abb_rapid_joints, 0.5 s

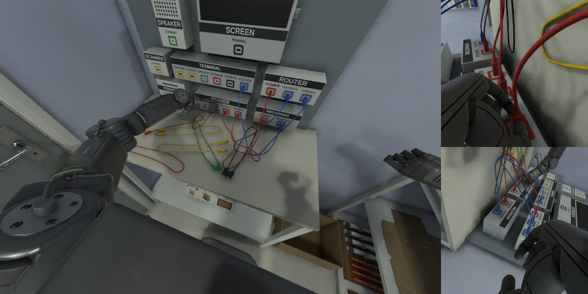R joints -18 66 25 118 99 -39 -103, 501 -360 1056, 90 -8 -42, 9 100 0, 13, tips 15 22 90, 15 57 91, 6 36 62, -8 34 55, -18 33 50. L joints 58 46 -63 62 119 -38 -126, 690 276 914, 79 -2 -62, 3 100 0, 2, tips 17 -29 90, 16 -49 91, 5 -38 52, -8 -37 47, -19 -36 42. Torso joints 732. Base. Head 21 52. Camera 121 26 1395, 58 22 -79, 35 -94 0
T_ROB_R: MoveAbsJ [-17.9,65.5,25.4,117.9,99.4,-39.5,-103.1], vmax, fine, tool0;
T_ROB_R: g_MoveTo 12.9;
T_ROB_R: Set_thumb [14.6,21.5,90.5];
T_ROB_R: Set_index [14.5,57.5,91.2];
T_ROB_R: Set_middle [5.7,36.5,62.4];
T_ROB_R: Set_ring [-8.2,33.7,55.4];
T_ROB_R: Set_little [-17.7,32.7,49.8];
T_ROB_L: MoveAbsJ [58.3,45.6,-63.1,61.9,119.4,-38.0,-125.6], vmax, fine, tool0;
T_ROB_L: g_MoveTo 2.2;
T_ROB_L: Set_thumb [16.8,-28.8,89.9];
T_ROB_L: Set_index [15.5,-48.9,91.5];
T_ROB_L: Set_middle [5.5,-38.3,52.3];
T_ROB_L: Set_ring [-8.2,-36.5,46.9];
T_ROB_L: Set_little [-18.8,-35.7,42.5];
Set_torso [731.9];
Set_base [0.0,0.0,0.0];
Set_head [20.5,52.0];

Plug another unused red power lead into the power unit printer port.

T_ROB_R: MoveAbsJ [-18.0,65.5,25.5,117.9,99.4,-39.5,-103.1], vmax, fine, tool0;
T_ROB_R: g_MoveTo 13.2;
T_ROB_R: Set_thumb [14.7,21.0,90.1];
T_ROB_R: Set_middle [5.7,36.5,62.1];
T_ROB_R: Set_ring [-8.2,33.8,55.1];
T_ROB_R: Set_little [-17.9,33.1,49.4];
T_ROB_L: MoveAbsJ [58.1,46.2,-63.1,63.1,119.0,-37.3,-124.7], vmax, fine, tool0;
T_ROB_L: g_MoveTo 0.0;
T_ROB_L: Set_thumb [18.3,-52.7,72.2];
T_ROB_L: Set_index [21.4,-24.7,70.9];
T_ROB_L: Set_middle [5.5,-38.2,52.4];
T_ROB_L: Set_little [-17.9,-35.3,42.0];
Set_base [0.1,0.1,0.0];
